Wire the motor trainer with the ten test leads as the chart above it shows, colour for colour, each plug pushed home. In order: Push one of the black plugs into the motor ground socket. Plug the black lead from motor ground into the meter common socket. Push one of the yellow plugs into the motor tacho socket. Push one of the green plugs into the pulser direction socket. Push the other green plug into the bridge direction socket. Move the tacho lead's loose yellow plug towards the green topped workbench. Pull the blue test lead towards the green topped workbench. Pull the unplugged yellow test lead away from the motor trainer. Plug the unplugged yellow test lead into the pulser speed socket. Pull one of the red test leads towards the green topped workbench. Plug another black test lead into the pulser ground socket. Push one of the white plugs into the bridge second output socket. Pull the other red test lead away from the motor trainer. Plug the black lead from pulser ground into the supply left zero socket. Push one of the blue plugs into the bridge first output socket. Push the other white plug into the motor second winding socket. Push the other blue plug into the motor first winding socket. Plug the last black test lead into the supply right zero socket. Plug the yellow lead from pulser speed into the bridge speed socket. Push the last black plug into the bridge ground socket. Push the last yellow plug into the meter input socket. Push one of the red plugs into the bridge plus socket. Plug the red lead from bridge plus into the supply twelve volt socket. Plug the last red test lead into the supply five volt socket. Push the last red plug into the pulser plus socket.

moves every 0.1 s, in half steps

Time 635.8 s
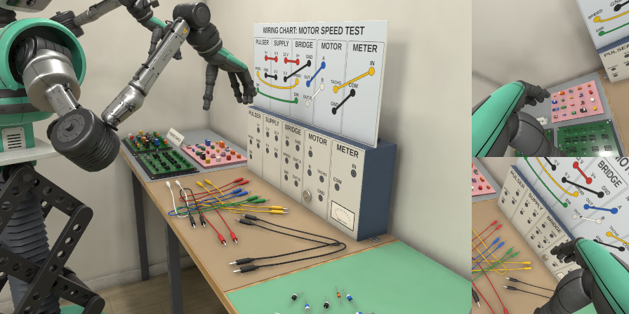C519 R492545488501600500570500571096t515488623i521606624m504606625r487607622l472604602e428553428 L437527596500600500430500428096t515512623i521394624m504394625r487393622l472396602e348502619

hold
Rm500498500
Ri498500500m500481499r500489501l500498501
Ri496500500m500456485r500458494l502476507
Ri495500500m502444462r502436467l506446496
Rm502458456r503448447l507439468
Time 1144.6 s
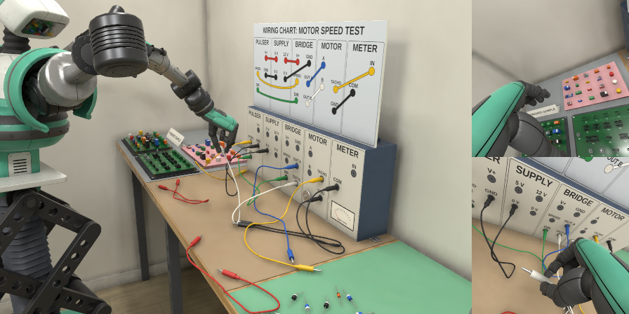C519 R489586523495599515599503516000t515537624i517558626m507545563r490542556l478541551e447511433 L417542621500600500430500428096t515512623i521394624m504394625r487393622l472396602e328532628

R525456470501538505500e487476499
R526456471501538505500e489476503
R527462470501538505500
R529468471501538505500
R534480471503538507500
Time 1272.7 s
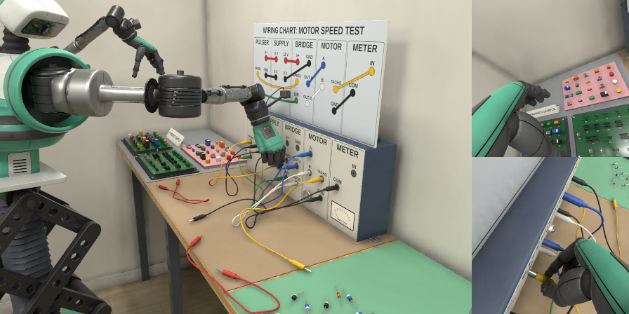C519 R530601536513590542537535414000t513537625i516558626m507544571r490540563l478540557e468539467 L417542621500600500430500428096t515512623i521394624m504394625r487393622l472396602e328533628

R504490500495504509500t505529487i506470486r500500497
R506492501496504507500t505529487m500500497l501501498
R508492502i505470485m500500497r500500497l501501498
R509494505501500503500m500500497l501501498
R510496506m500500497r500501497l500500498
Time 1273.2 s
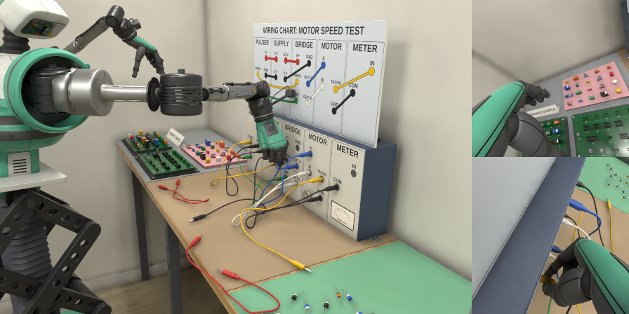C519 R531600535509591540534535412000t511538624i516558626m507544566r490541559l479541554e468539471 L417542620500600500430500428096t515512623i521394624m504394625r487393622l472396602e328533628

R512496507500500500500
R511498509m500501498r500501498l500500498
R508500510
R507502509
Rm500500499r499501499l500501499
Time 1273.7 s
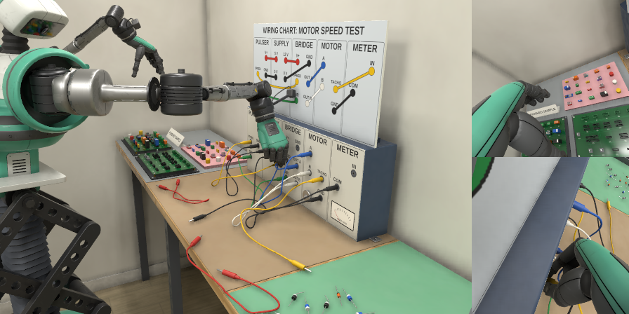C519 R531600535509592539533534412000t510538624i516558626m507545564r490542557l478541552e468539472 L417542620500600500430500428096t515512623i521394624m504394625r487393622l472396602e328533628

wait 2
R505498508t510535482i508463479r500501499
R506496506t510537480i508462477
R508496507i508461477
R509498508
R511498509
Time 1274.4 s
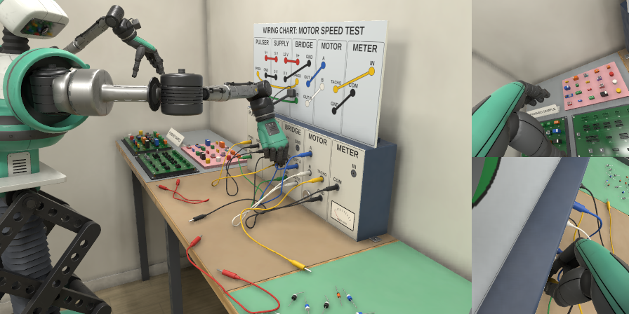C519 R531600535509592539533534412000t509539623i516558626m507545563r490543556l478542551e468539472 L417542620500600500430500428096t515512623i521394624m504394625r487393622l472396602e328533628

hold
R508500510
R507502509
R505502508
R503502507
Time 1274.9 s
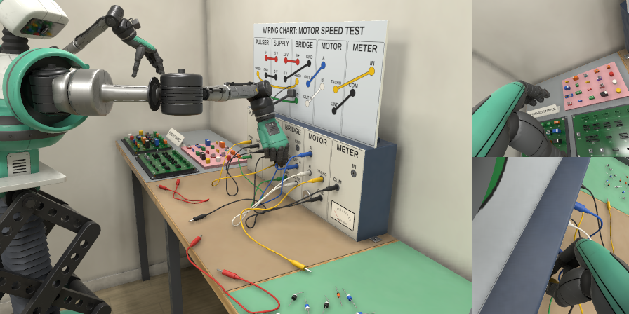C519 R532600536509592539533534412000t508539623i516558626m507545563r490543556l478542551e468539473 L417542620500600500430500428096t515512623i521394624m504394625r487393622l472396602e328533628

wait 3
R503500507
R504498505
R506498506
R508498507
R509498508
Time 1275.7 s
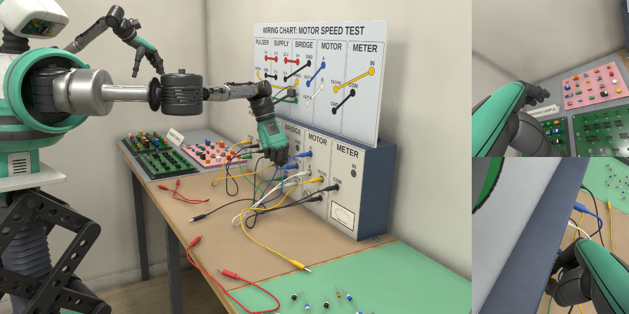C519 R532600535509592539533534412000t509539623i516558626m507545563r490543556l478542551e468539472 L417542620500600500430500428096t515512623i521394624m504394625r487393622l472396602e328533628

hold
R507500509t513535481
R507502509
R505504508
R503502507
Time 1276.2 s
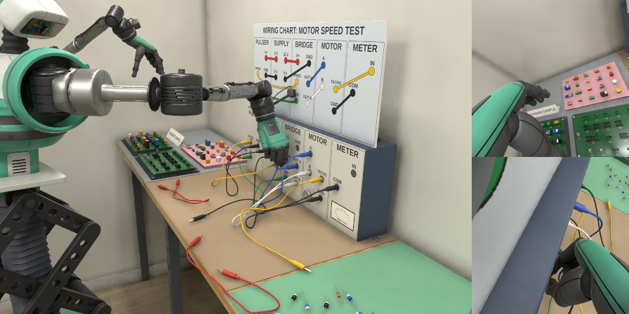C519 R532600536509592539533534412000t509539623i516558626m507545563r490543556l478542551e468539473 L417542620500600500430501428096t515512623i521394624m504394625r487393622l472396602e328533628

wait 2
R505502508
hold
Rt509528487i506469484
Rt503510497i502489496
R501502505501496498500t500499500i500501500
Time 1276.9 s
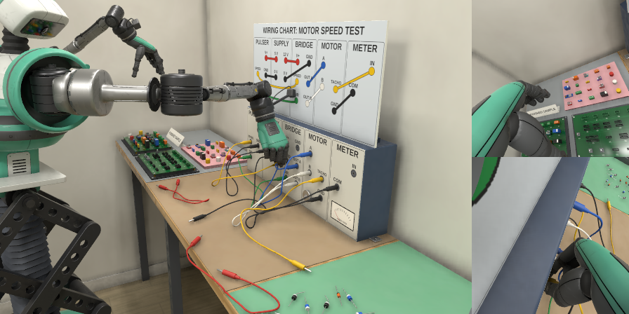C519 R532600536509592539533534412000t509539623i516559626m507545563r490543556l478542551e468539472 L417542620500600500430500428096t515512623i521394624m504394625r487393622l472396602e328533628

R497502501501492498500i500501500
R490502497502488497500t501498500i500501500
R484502492502486497500t501498500i500501500e497492470
R480500490501486498500t500497499i500503499
R483496490501490498500t500497499
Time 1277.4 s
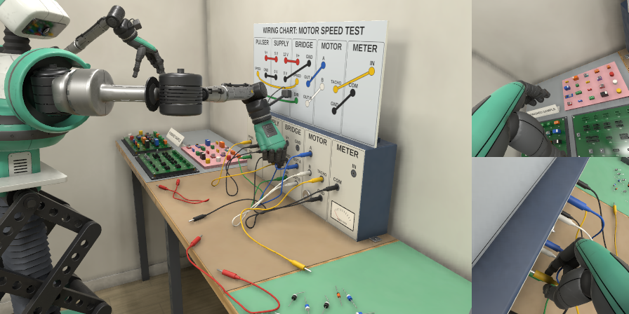C519 R529601535507591541542534416003t509535623i516562626m507545563r490543556l478542551e468538467 L418542621500600500430500428096t515512623i521394624m504394625r487393622l472396602e328533628

R488498493501492498500t500498500i499501500m500500501r500500501
R493500496t503498501i500499500m500498503r500498504l500498504
Rt504499501i500498500m500497505r500499504l500499503
Rt504500501m500500505r500498507l501498506
Rt503500501m500500505l501500503
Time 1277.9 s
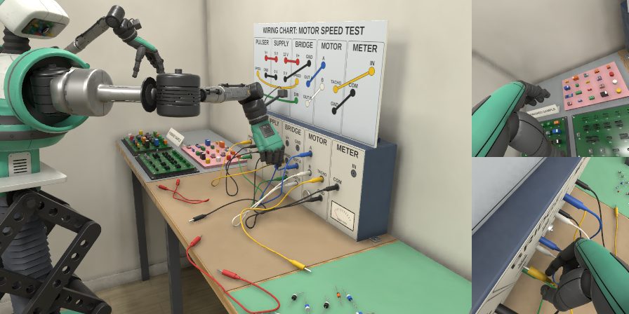C519 R527601534507591542545534418005t513533624i516562626m507543567r490541560l478540555e467538464 L417542621500600500430500428096t515512623i521394624m504394625r487393622l472396602e328533628

Ri500499500r500500504l500500503
Rt501504500i500494500m499500506r500500503l500500503
Rt501505500
Rt501505500i501493500l501499502
Rt500501500i500497499
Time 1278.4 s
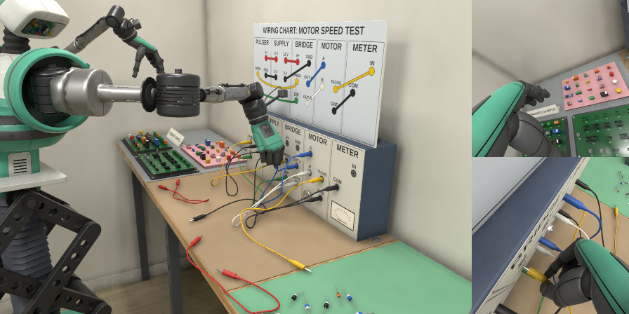C519 R527601534507591541545534418000t515535625i516558626m506543574r490540566l478539559e467538464 L417542621500600500430500428096t515512623i521394624m504394625r487393622l472396602e328533628

Rt501510497i502488496m500500499r500500499l501500499
Rt502518494i503480493m500500497r500500497l500500497
Rt502523491i504476490l501500497
Rt503523490i505476489m500500497r500500497
Rt503525489i505473487m500500497r500500497l501501498
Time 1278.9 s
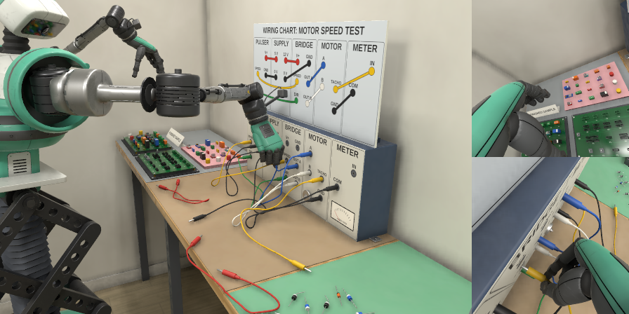C519 R527601534507591541545534418000t515538624i516555626m506543571r490540563l479539557e467538464 L417542620500600500430500428096t515512623i521394624m504394625r487393622l472396602e328533628

R502498504t503527488i506471485m500500497l500500498
R504498505m500500497r500500497l500500498
R508496507i506471485m501500497r500500497l500500498
R511496509t503527487m501500497l500501498
R513496510
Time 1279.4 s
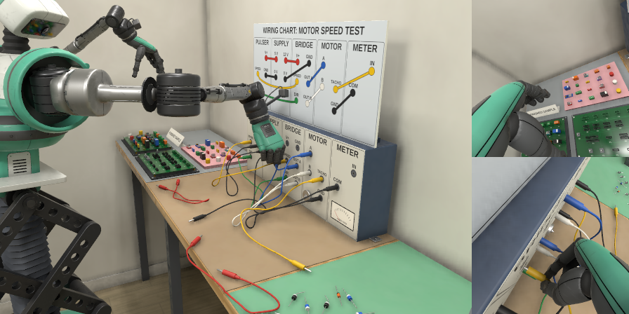C519 R528600534506591541545534417000t516539624i516555626m506543567r490540559l479540554e467538465 L417542620500600500430500428096t515512623i521394624m504394625r487393622l472396602e328533628

R513494513m500500497r500501498l500501498
R517494515
R516494516
R518494517m500501499r499501499l500501499
R518494517
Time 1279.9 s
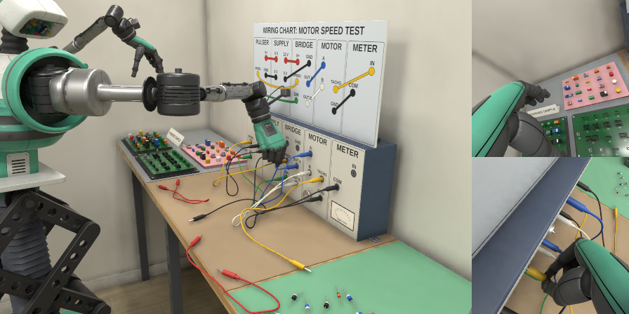C519 R529600535506591541544534417000t515540623i516556626m507543564r490541557l478541551e468538468 L417542620501600500430501428096t515512623i521394624m504394625r487393622l472396602e328533628

hold
Rm500501499r500502499
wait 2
R506496506t503522490i506472487m500500501r500500501l500500501
R500496500t502510496i503485494m499500503
R495498497t500496500i500501498m499500506r500498505l501498505
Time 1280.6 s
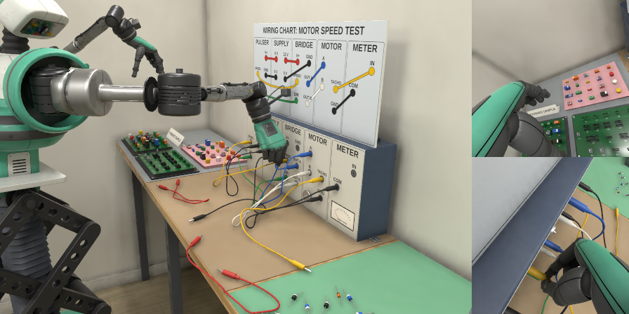C519 R529600535506591541545534417000t516540623i516556626m507545564r490543557l478542551e468538467 L417542620500600500430500428096t515512623i521394624m504394625r487393622l472396602e328533628

R493496496t499491501i499506499m500499506r500497508l501497507
R490492494t499490501i499507499m500499505l501498506
R487486490i499507500m500500503r500499505
R486480485t500497500i500503500m500500502l500500502
R485476482500498500500i500500501m500500502
